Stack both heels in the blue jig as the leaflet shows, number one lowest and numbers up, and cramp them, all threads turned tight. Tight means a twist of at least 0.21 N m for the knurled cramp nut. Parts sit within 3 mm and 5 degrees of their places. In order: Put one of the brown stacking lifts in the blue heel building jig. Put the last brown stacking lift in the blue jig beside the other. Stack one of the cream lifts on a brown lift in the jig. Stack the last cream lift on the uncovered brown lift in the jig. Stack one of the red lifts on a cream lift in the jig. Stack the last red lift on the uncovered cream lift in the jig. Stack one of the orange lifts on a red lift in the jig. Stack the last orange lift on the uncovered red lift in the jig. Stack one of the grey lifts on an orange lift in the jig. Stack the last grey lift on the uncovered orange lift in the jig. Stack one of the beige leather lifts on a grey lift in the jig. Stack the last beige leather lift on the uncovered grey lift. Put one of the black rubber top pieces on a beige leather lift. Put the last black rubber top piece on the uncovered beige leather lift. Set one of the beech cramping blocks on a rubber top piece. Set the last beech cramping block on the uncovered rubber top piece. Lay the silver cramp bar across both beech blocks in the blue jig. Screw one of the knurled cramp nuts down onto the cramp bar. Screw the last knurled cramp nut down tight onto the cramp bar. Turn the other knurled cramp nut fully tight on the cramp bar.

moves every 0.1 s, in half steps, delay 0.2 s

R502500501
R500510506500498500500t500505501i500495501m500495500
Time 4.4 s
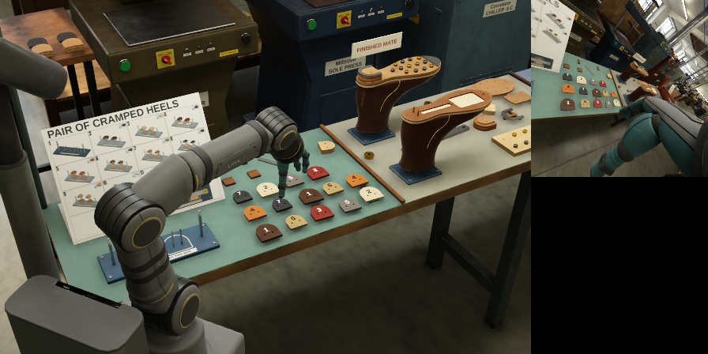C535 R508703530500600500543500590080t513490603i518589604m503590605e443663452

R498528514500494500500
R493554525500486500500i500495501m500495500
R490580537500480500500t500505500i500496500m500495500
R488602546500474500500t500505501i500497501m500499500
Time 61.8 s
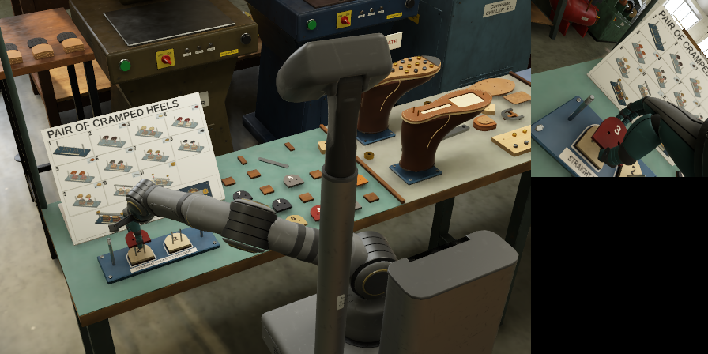C535 R416763557500600500456500590049t513508604i518570605m503570605e488696485

hold
R503498503
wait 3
R502502501
R502504501
R502510501
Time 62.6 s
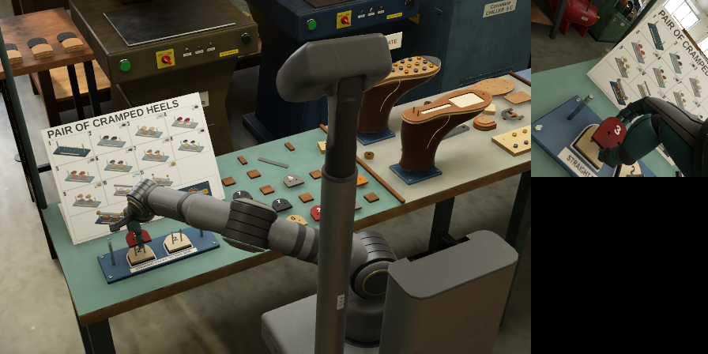C535 R416763557500600500456500590049t513508604i518570605m503570605e488696485

R501514502
R501512502
hold
hold
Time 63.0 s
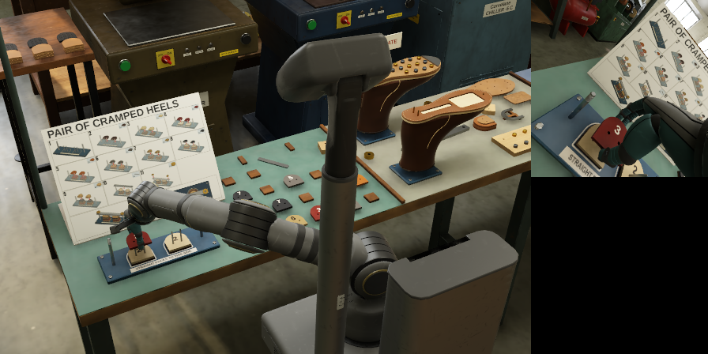C535 R416765557500600500456500590049t513508604i518570605m503570605e487696486

hold
R502516501t500509500i500494500m500497500
R502532501t500503500i500498500m500499500
R502544501t500499500i500501500m500501500
R501542502t500499500i500501500m500501500
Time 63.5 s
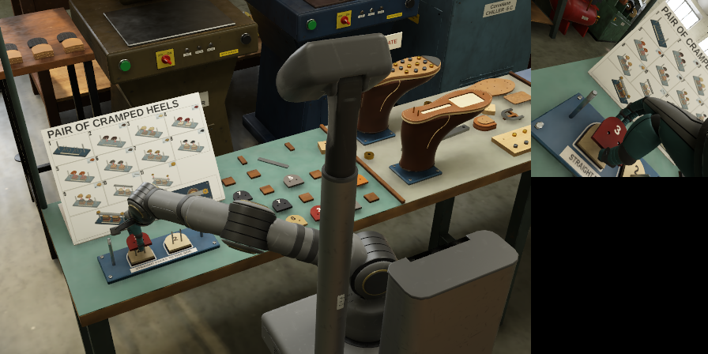C535 R416767557500600500456500590050t513508604i518570606m503570605e487698486

R501530502
hold
hold
hold
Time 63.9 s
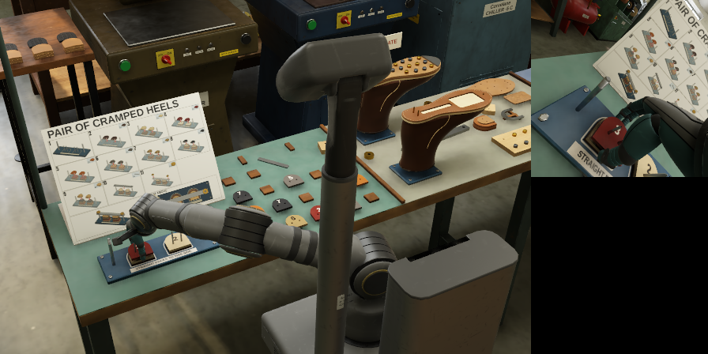C535 R416774557500600500456500590053t513506604i518571606m503571605e486700486

R502498501t500497500i500503500m500503500
R502494501t500493500i499509500m500507500
R502478501
R501458502t500496500i500504500
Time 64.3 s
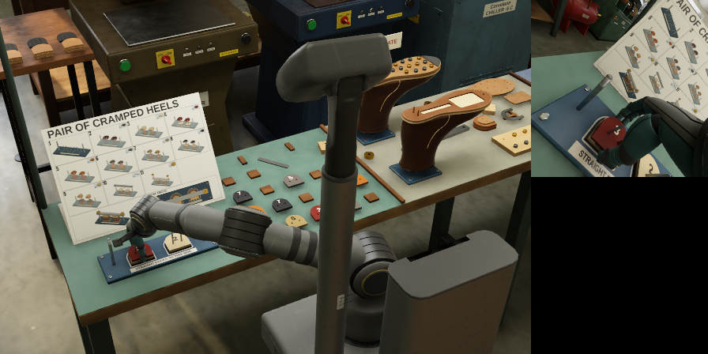C535 R416774557500600500456500590058t513503605i518575606m503574605e486700486

R501430502t500499500
R506410502
R528402510
R555410521
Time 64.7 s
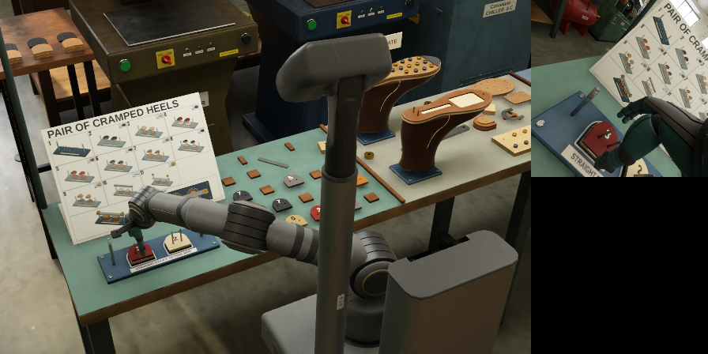C535 R416763557500600500456500590066t513500604i518579606m503578605e488695486

R587436531498502499500
R608464539498504499500e549440496
R619486542
R623496545501504498500
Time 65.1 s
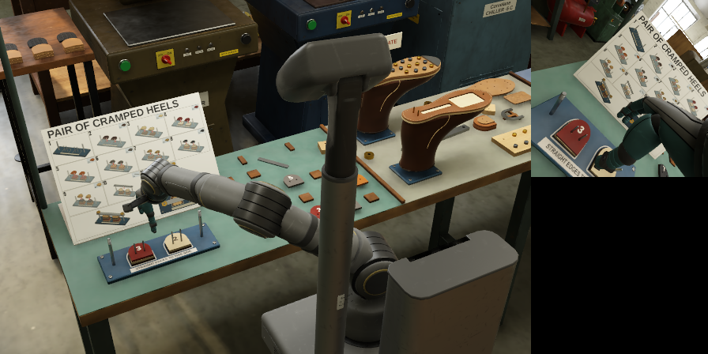C535 R429751562499600500457500590066t513500605i518579606m503578605e496683485

R623500545
R623500545501504498500
R623500545
R625500545
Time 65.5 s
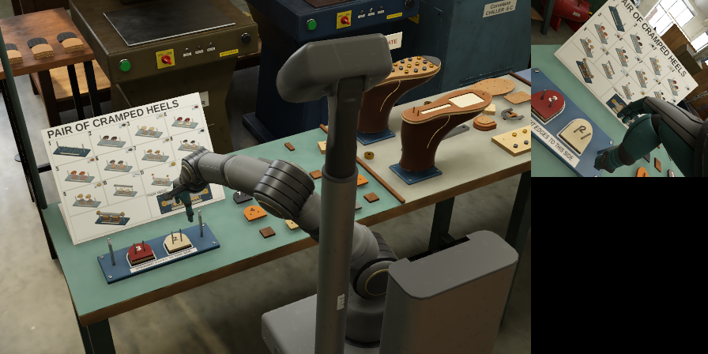C535 R451750569500600500458500591066t513500605i518579606m503578605e506674487

R625500545498504499500
R623500545
R623500545
R623500545501502498500
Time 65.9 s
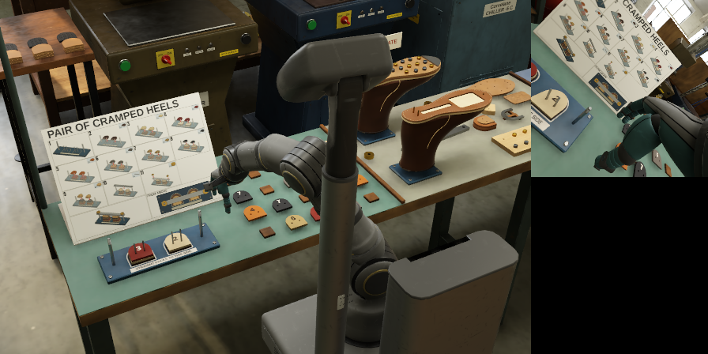C535 R473750577500600500460500592066t513500605i518579606m503578605e518667494

R623504543500504500500
R621510542
R619522542500504500500
R617532543
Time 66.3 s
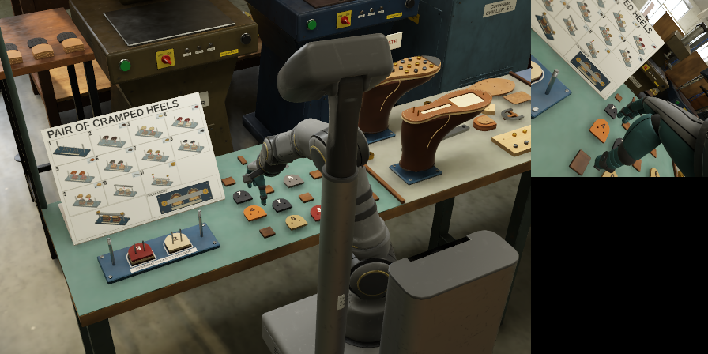C535 R494751585499600500462500592066t513500605i518579606m503578605e531663500

R613546542
R611556542501502498500
R604562538501504498500e502516563
R594562535e500520564
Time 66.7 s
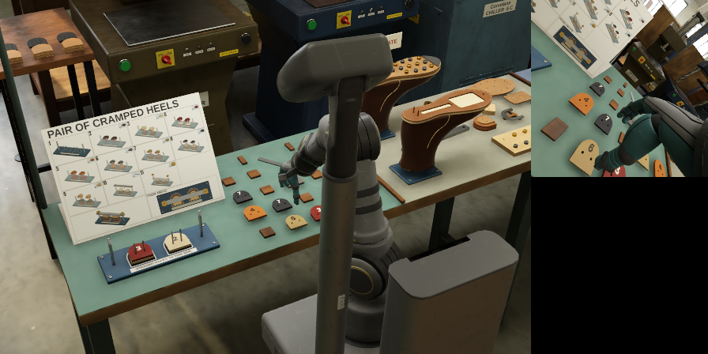C535 R514759592500600500463500593066t513500605i518579606m503578605e535664508

R573552528e500522556
R553542520
R530530510
R515518506
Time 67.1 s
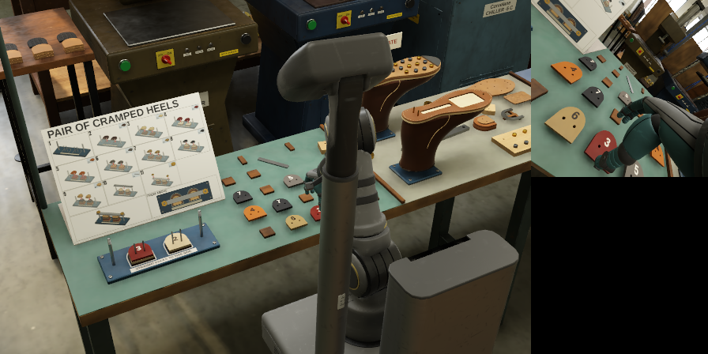C535 R528768597500600500464500593066t513500605i518579606m503578605e535667518

R505508503
hold
hold
R500500500
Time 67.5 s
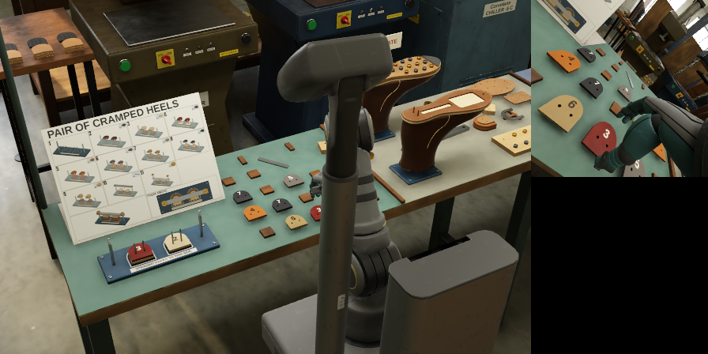C535 R530771598500600500464500593066t513500605i518579606m503578605e535668520

hold
R500502500t500502500i500499500m500498500
R502512501499498502500t500504500m500499500
R502526501499496502500t500513501i500493501m501496500
R500534500t500501500i500501500m501500500
R500536500i500500499
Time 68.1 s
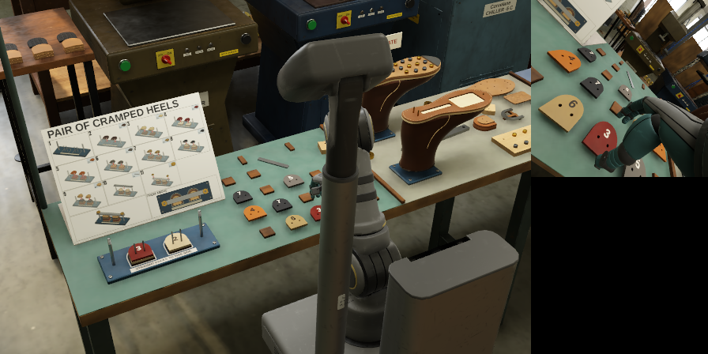C535 R530772598500600500464500593063t513502605i518578606m503577605e535669522

R500524500m500501500
hold
hold
hold
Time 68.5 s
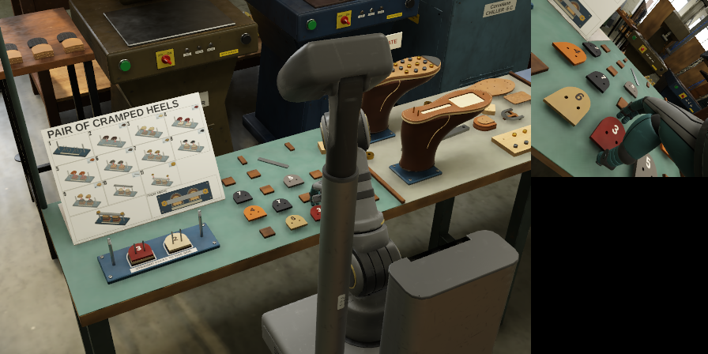C535 R530778598500600500462500593061t513503605i518577605m504577605e534671525

hold
hold
R500500500
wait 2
R500502500t500503500i500496500m500497500
Rt500505500i500494500m500495500
R500502500i500494500
Rt500505500i500495500m500495500
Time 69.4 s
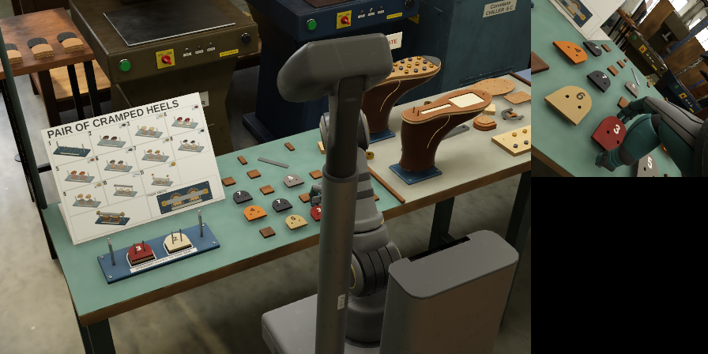C535 R530778597500600500462500593059t513503605i518575605m504575605e533671525

R500494500t500505500i500496500m500498500
R496484499t501516499i500489500m500496500
R485466496t501526496i499483498m500493498
R469452492500498500500t502527496i499482498m500492499
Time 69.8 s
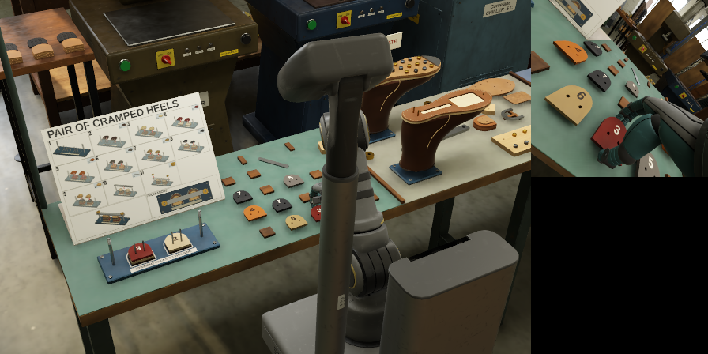C535 R530778597500600500462500593051t513507605i518571605m504571605e534671524

R444442483t502525495m500491498
R422436475t502521497i499484498m500492499
R406432471500498500500t501518497i500487498m500494499
R400430470t501514498i500489499m500495499
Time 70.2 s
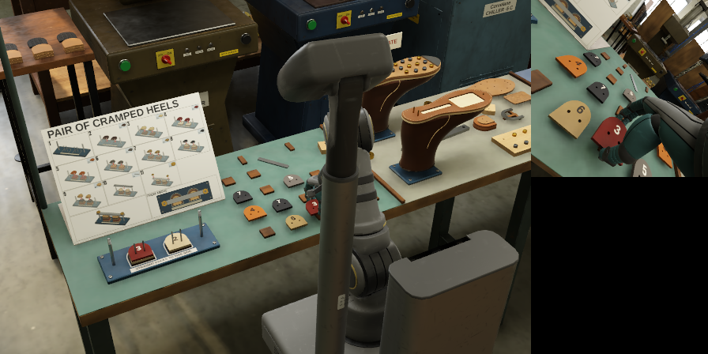C535 R523769595500600500462500592048t513509605i518570605m503570605e535666516

R397436469500498500500t500511499i500492500m501497500
R393442466498498499500t500509500i499494500
R389452465498498499500t500507500m501498500
R384462463500498500500e457502458
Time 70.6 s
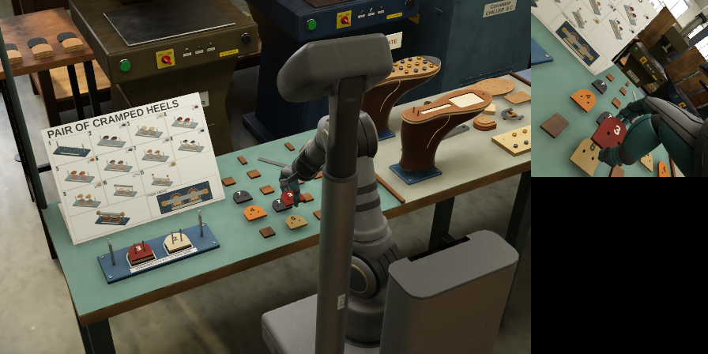C535 R505757590500600500460500592049t513508604i518570605m503570605e533663505

R380474462500498500500t501512499i500491499m500496499e444510462
R378484462t501519498i500488499m500494499e435516464
R378492462500496500500t501520497i499487498e432522468
R378498462
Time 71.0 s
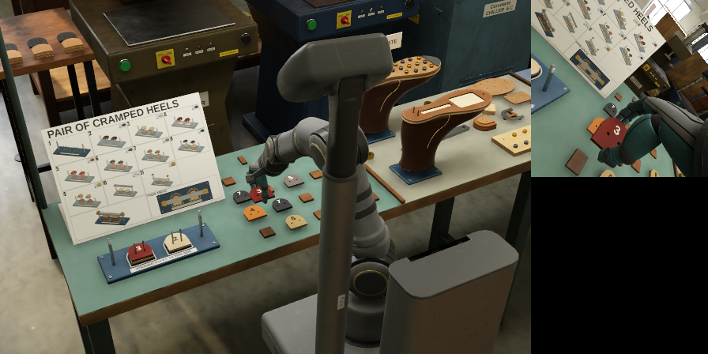C535 R485751583500600500459500591049t513507605i518569605m504570605e524665498

R378500460t501517498i499489499
R378500460499498502500t501514498i500490499m500496499
R378504460499496502500t501512499i500492499
R382510463t501510500i499493500m500497500
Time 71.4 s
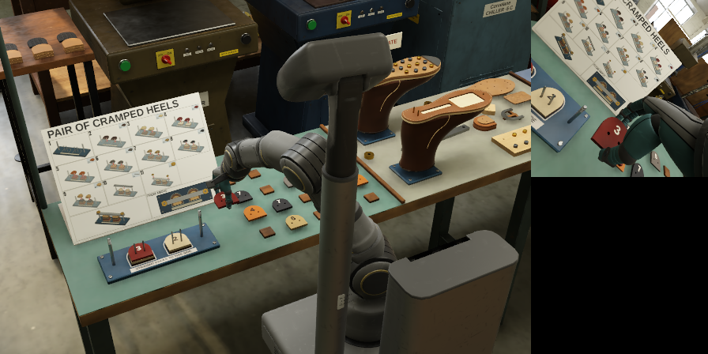C535 R463750576501600500458500591049t513508604i518569605m503570605e511670492

R397528469t501509500i499494500m500498500
R414546473500498500500
R448554484t501512499i500491499m501496500
R477552492t501517498i500488498m501495499
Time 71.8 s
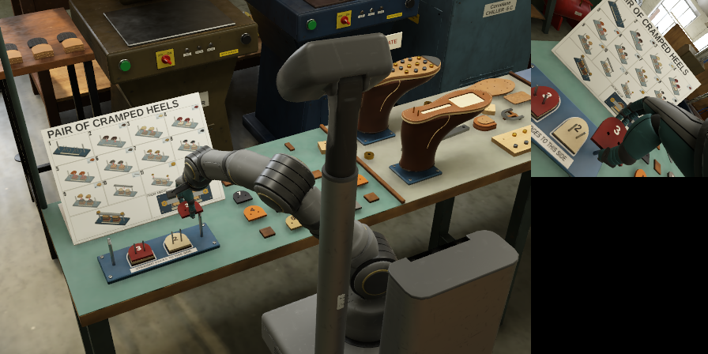C535 R442753569500600500457500590050t513508605i518570605m503570605e500679490

R496538499t501518498m501494499
R502522501t501517498i499489499m500495499
R501510502t500515498i499490499
Rt500514499i499491500m500497500
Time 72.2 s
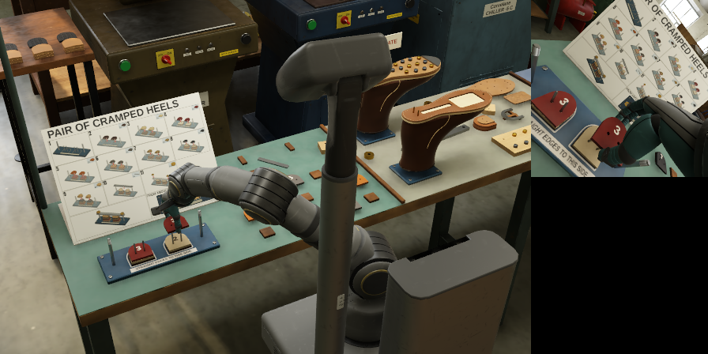C535 R437762568501600500456501590049t513508605i518569605m504570605e496683490

Rt500513499
Rt501512499i499492499
R502498501t501511499
hold
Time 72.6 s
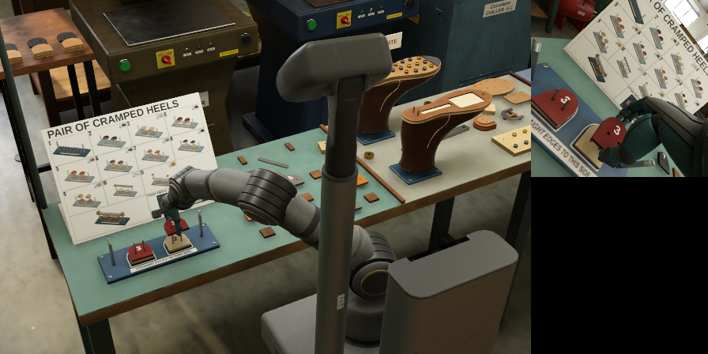C535 R437763568501600500456500590049t513508604i518570606m503570605e496683490

hold
hold
R504498501
hold
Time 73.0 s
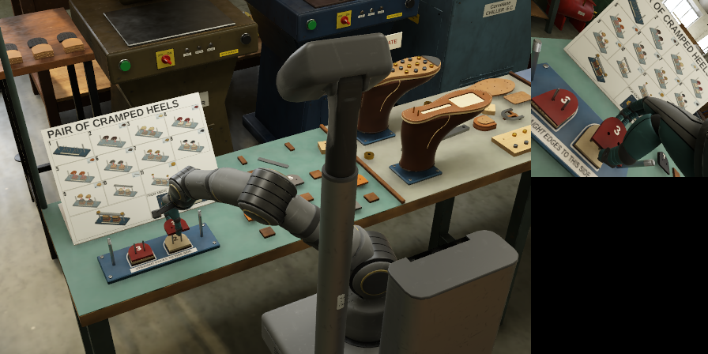C535 R437763568500600500456500590049t513507604i517569605m503570605e496683490

hold
Rt500510500i500493500
hold
hold
R499500502t501513499i499492499
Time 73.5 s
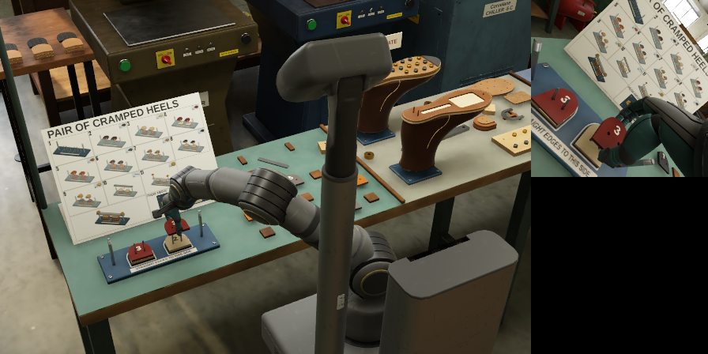C535 R438763568501600500456500590050t513507605i518569605m503570605e496683490

R498502501t501516498i499490499m501496499
R498504501t501517498i499489499m501495499
R500504500
R500508500t501515498i500490499m500496499
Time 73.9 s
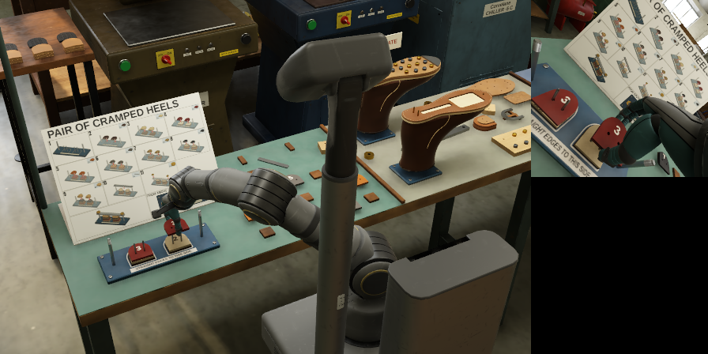C535 R437763568501600500456500590049t513508605i517569605m504570605e496683490

R502512501t501513499i500491499
R501512502
Rt500511499i499492499
Rm500497500
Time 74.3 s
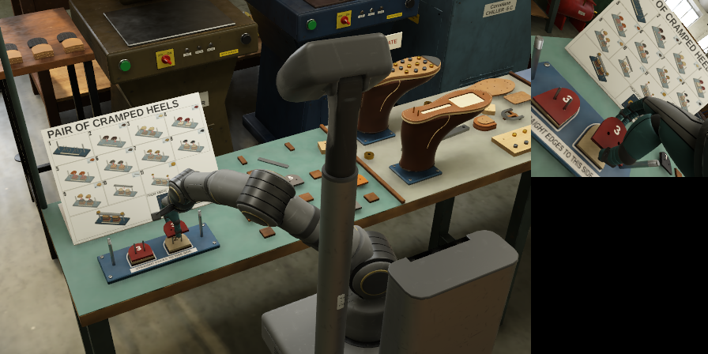C535 R437765567501600500456500590049t513508604i518569605m504570605e495684490

R502498501
Ri500493500
R502500501t501508500i500495500m500498500
R501516502t500503500i500498500m500499500
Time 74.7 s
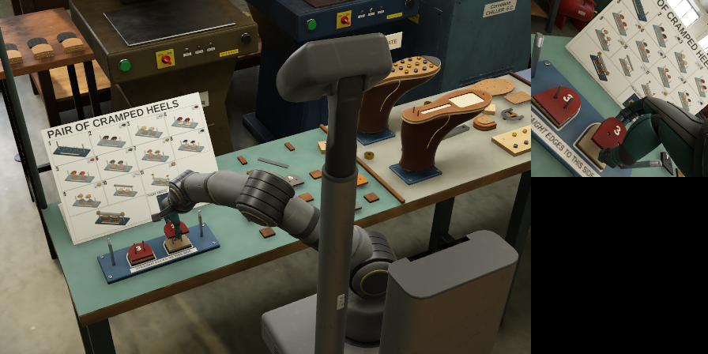C535 R437765567500600500456500590050t512508604i518570605m503570605e495684490

R501532502t500499500i499500500m500501500
R501542502t500499500i500501500
R502544501
R502530501
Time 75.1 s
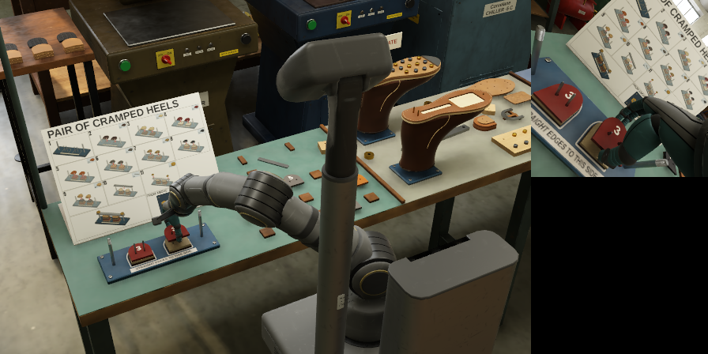C535 R437770568501600500456500590052t512506604i517571605m503571605e494686491

hold
hold
hold
Rt500497500i499503500m500503500
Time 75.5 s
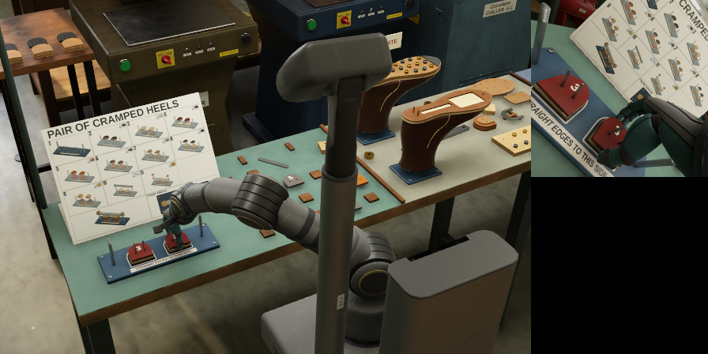C535 R437774567501600500456500590053t513506604i518571605m503572605e493687492

R502492501t500494500i499508500m500506500
R502476501i500507500
R501456502t500497500i500504500
R501428502e519478484
R505406503i500499500
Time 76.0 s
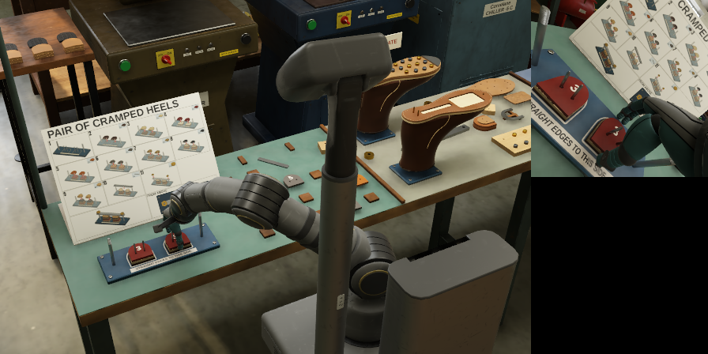C535 R437771567500600500456500590064t512501604i517578605m503577605e494686491

R531402516
R562414533t500501500
R592442551500500500500
R608468560
